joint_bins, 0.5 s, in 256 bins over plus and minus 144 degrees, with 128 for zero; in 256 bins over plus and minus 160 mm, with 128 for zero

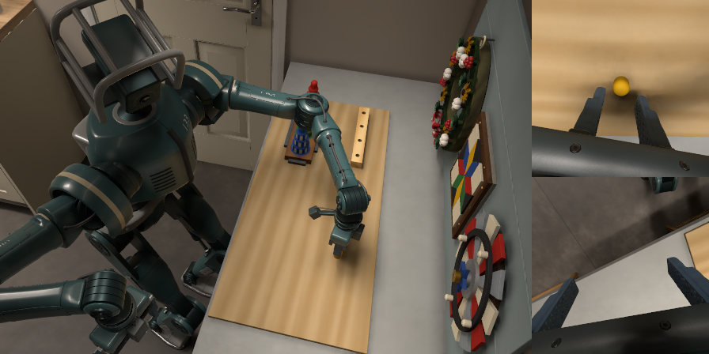R joints 29 106 -11 125 -68 97 -149, 291 -389 240, 0 0 -100, 0 100 0, 110. L joints 84 21 -89 71 85 -88 53, 552 105 70, 0 0 -100, -4 100 0, 37. Torso joints 348. Base. Camera 660 -532 1121, -30 56 -78, 88 48 0

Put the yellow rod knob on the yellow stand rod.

128 128 128 128 128 128 128 255 127 128 128 128 127 129 128 86 128 128 128 128
